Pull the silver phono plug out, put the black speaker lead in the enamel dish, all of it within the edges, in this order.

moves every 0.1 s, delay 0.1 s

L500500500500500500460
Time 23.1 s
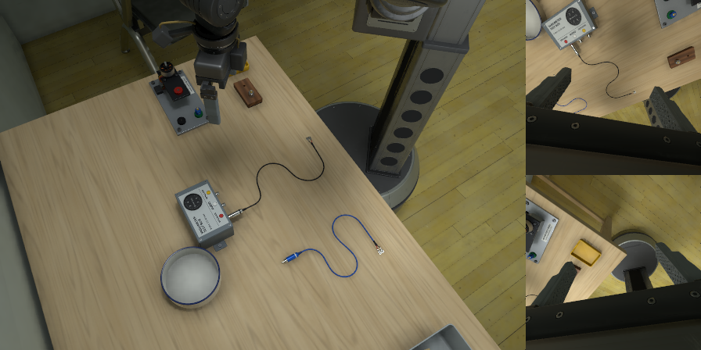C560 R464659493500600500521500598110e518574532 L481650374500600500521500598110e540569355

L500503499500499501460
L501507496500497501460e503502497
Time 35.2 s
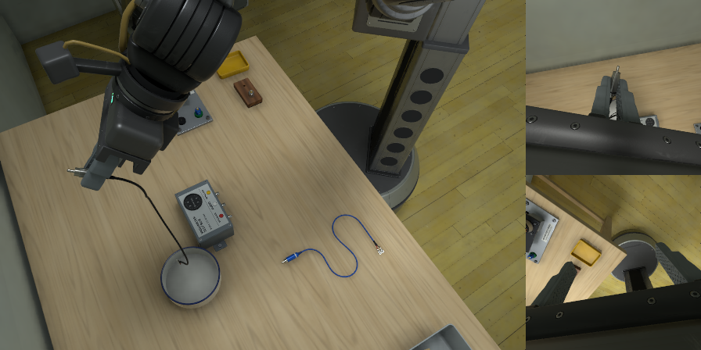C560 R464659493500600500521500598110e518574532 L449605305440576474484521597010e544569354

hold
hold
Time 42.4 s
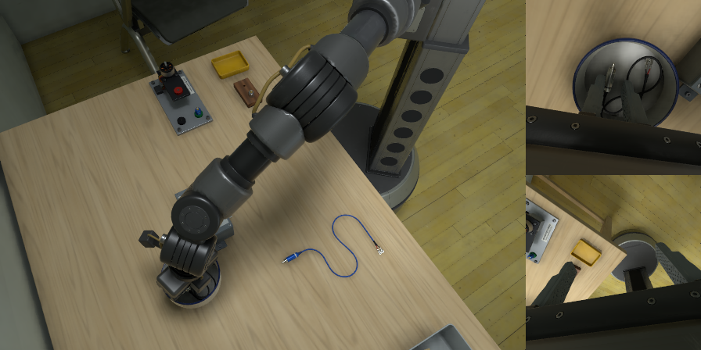C560 R464659493500600500521500598110e518574532 L460715305483599502566510574024e516615343

L501495500
L502489500
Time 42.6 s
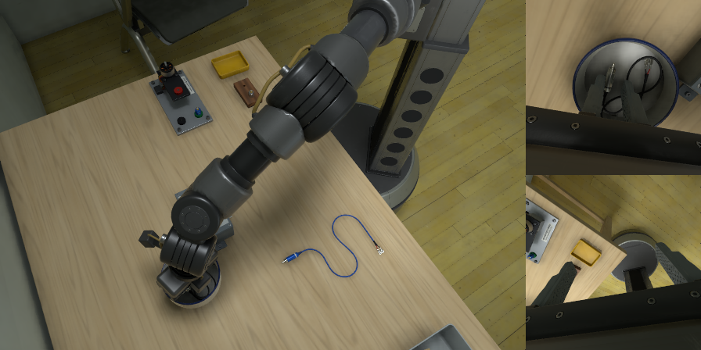C560 R464659493500600500521500598110e518574532 L460715305483599502566510574024e516615343

L503479500
L504470500
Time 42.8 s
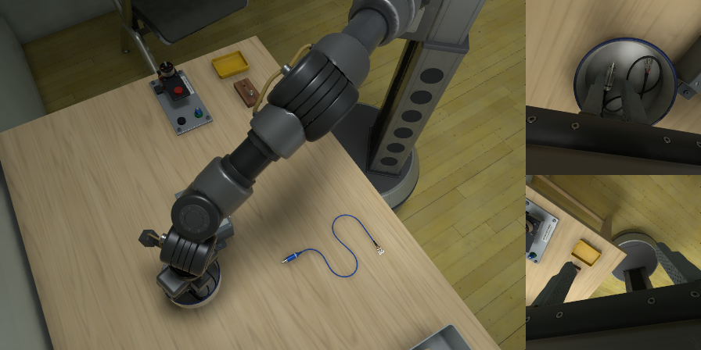C560 R464659493500600500521500598110e518574532 L460713305483599502566510574024e517613343

L503459501
L503453500e507467506
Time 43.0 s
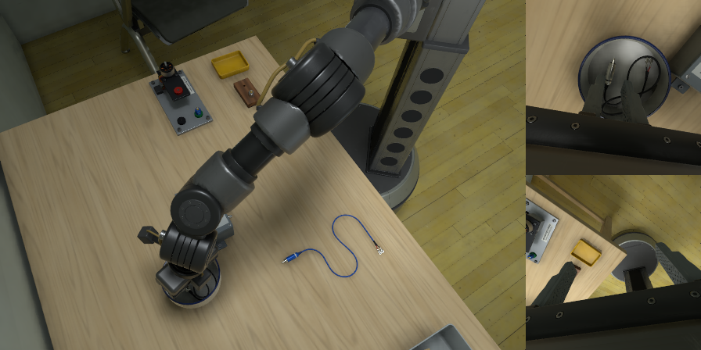C560 R464659493500600500521500598110e518574532 L461708305483599502566510574024e519610343

L502454500
L502459500
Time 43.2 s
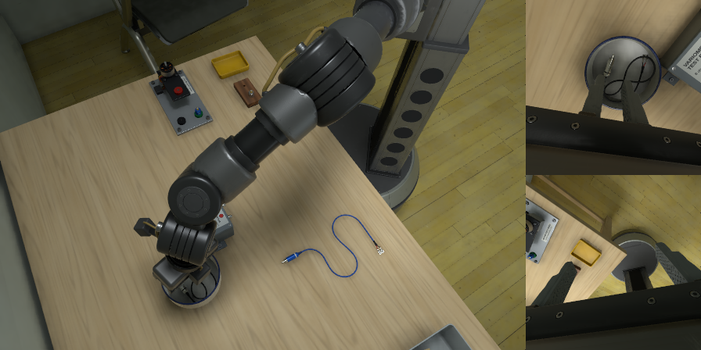C560 R464659493500600500521500598110e518574532 L461699305483598502566510574024e520604344

L501468501
L500475500
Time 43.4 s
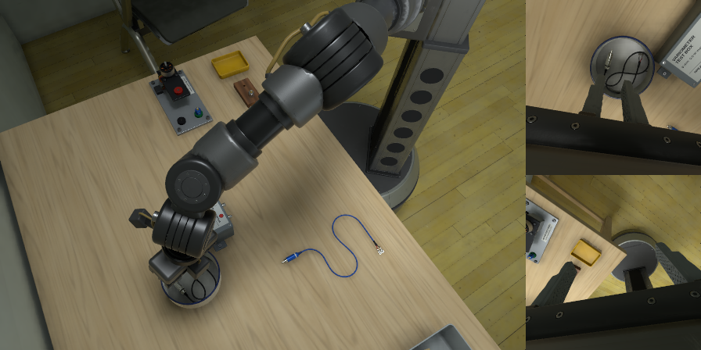C560 R464659493500600500521500598110e518574532 L462691305483599502566510574024e522598345

L500482500
L500488500
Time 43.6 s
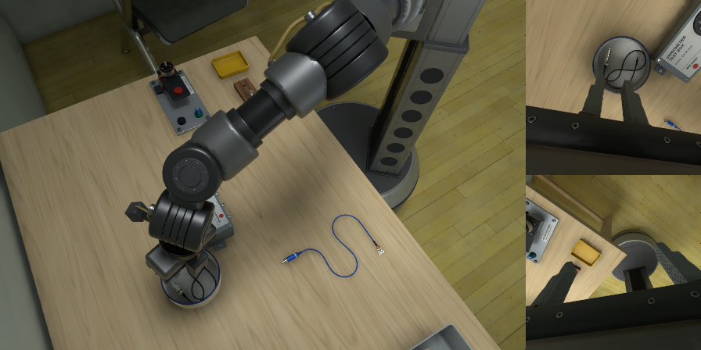C560 R464659493500600500521500598110e518574532 L462686305483599502566510574024e522595346

L500494501
hold
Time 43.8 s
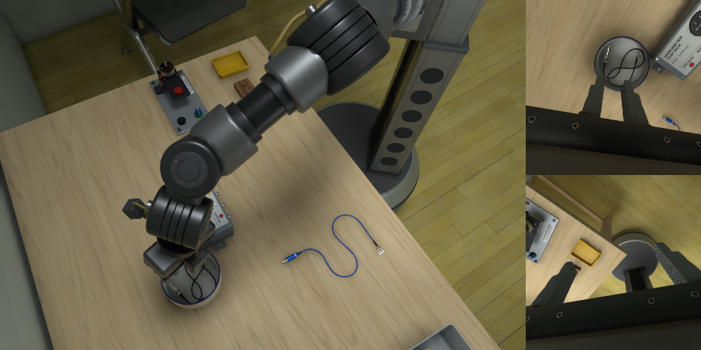C560 R464659493500600500521500598110e518574532 L462683305483599502566510574024e522593347

hold
hold
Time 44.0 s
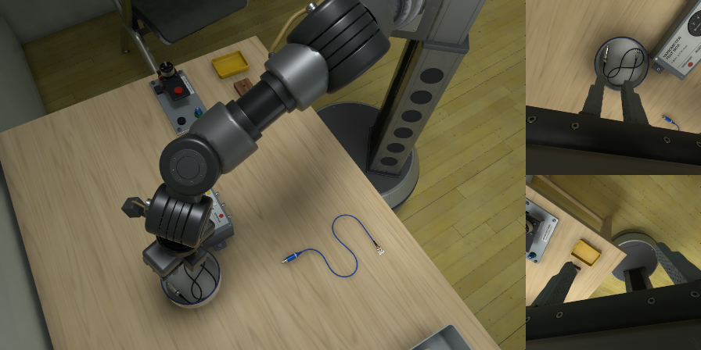C560 R464659493500600500521500598110e518574532 L462682305483599502566510574024e522593347

L500500500
hold
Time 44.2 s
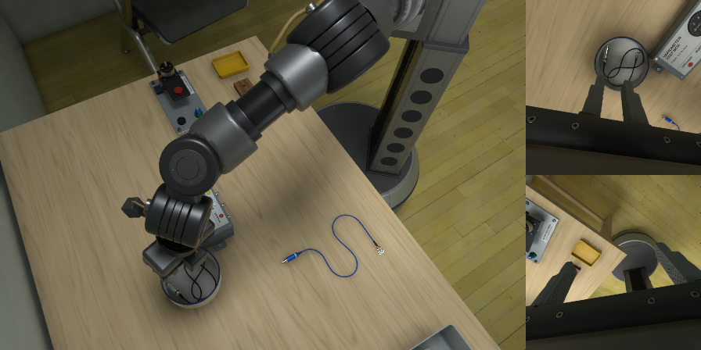C560 R464659493500600500521500598110e518574532 L462683305483599502566510574024e522593347

hold
hold
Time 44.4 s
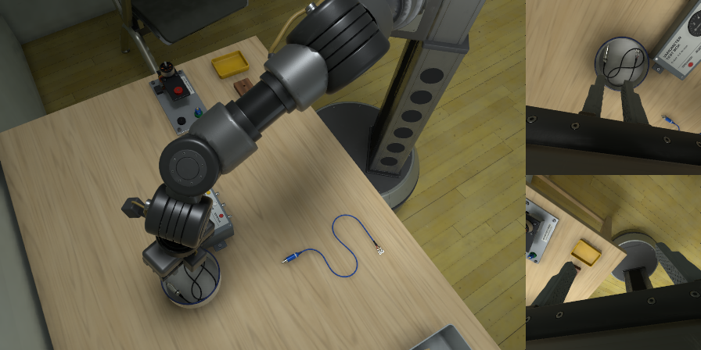C560 R464659493500600500521500598110e518574532 L462683305483599502566510574024e522593347

hold
hold
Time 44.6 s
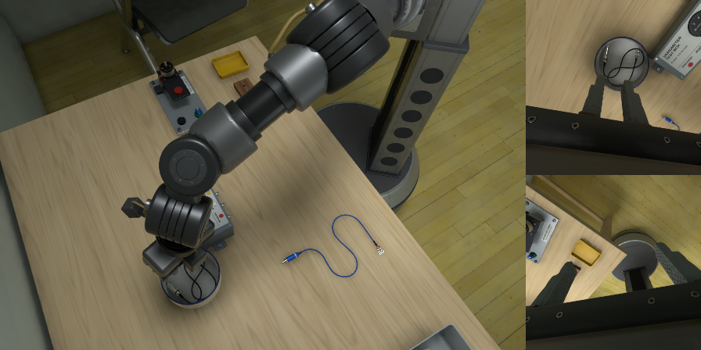C560 R464659493500600500521500598110e518574532 L462683305483599502566510574024e522593347

hold
hold
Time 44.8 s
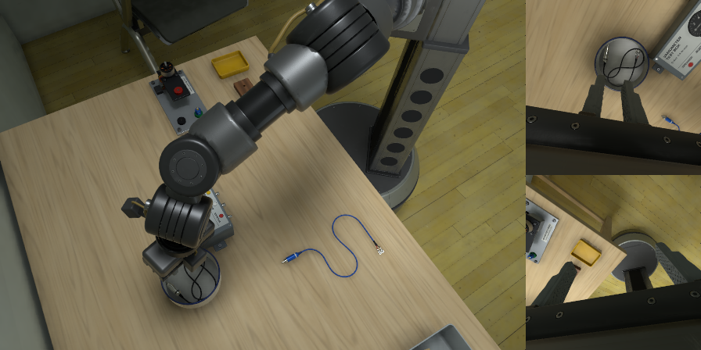C560 R464659493500600500521500598110e518574532 L462683305483599502566510574024e522593347

hold
hold
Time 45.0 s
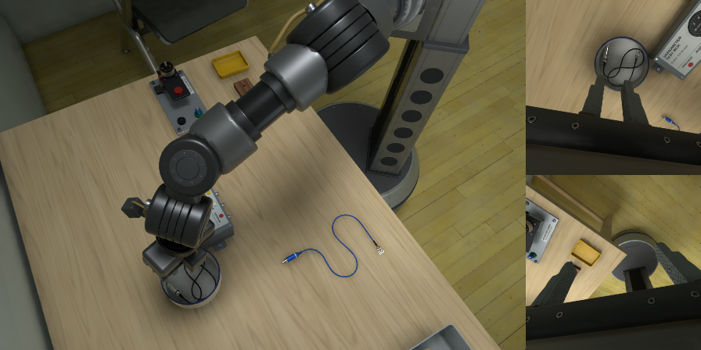C560 R464659493500600500521500598110e518574532 L462683305483599502566510574024e522593347

hold
hold
